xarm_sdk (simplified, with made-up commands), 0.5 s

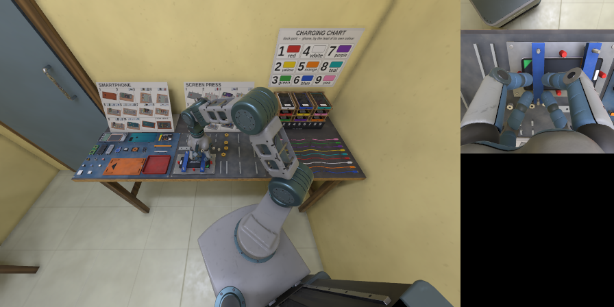R 505 42 76, 0 0 -100, 95 32 0, 28, tips 0 -23 157, 23 0 157, 0 23 158, -23 0 157. Base. Head -27 52. Camera 7 130 716, 55 -28 -79, -45 -89 0
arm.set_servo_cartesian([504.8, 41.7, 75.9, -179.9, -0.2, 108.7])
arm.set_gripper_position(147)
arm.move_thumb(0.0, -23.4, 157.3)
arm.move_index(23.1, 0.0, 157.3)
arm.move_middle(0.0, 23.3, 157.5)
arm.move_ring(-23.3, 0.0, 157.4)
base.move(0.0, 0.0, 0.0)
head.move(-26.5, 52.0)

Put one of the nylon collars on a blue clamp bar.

arm.set_servo_cartesian([556.1, -61.0, 66.3, -179.8, -0.3, 101.9])
arm.set_gripper_position(97)
arm.move_thumb(0.0, -18.6, 157.3)
arm.move_index(18.7, 0.0, 157.3)
arm.move_middle(0.0, 18.9, 157.5)
arm.move_ring(-18.9, 0.0, 157.4)
base.move(0.1, 0.0, 0.0)
